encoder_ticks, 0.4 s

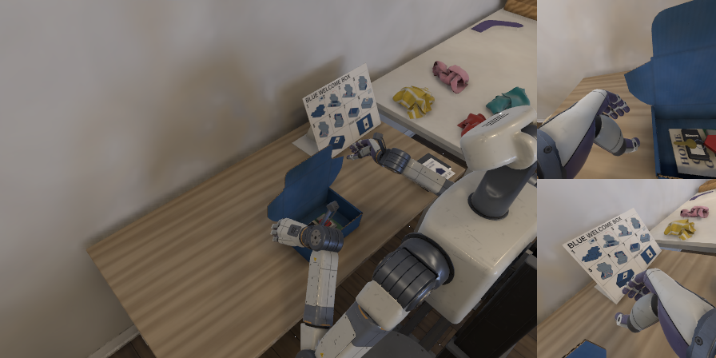R joints 10 31 -20 119 -9 -71 113, 589 -254 169, 71 37 -60, 46 -89 -1, 38, tips 15 20 124, 21 73 126, 4 73 126, -13 74 122, -27 76 109. L joints 3 31 -24 139 0 -86 71, 454 172 156, 29 -29 -91, -89 -44 -14, 53, tips 15 -13 124, 21 -80 126, 4 -81 125, -12 -81 122, -27 -83 109. Torso joints 730. Base. Camera -70 699 1169, 54 -44 -72, -63 -78 1
2162,2397,1819,3404,1946,1239,3335,38,15,20,124,21,73,126,4,73,126,-13,74,122,-27,76,109,2081,2406,1771,3631,2048,1069,2854,53,15,-13,124,21,-80,126,4,-81,125,-12,-81,122,-27,-83,109,730,0,0,2048

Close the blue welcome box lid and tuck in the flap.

2162,2397,1820,3403,1948,1240,3334,39,15,20,125,21,74,126,4,73,126,-13,74,122,-27,76,109,2083,2405,1770,3629,2047,1067,2853,53,15,-13,124,21,-81,125,4,-81,125,-12,-81,122,-28,-84,109,730,1,-17,2076
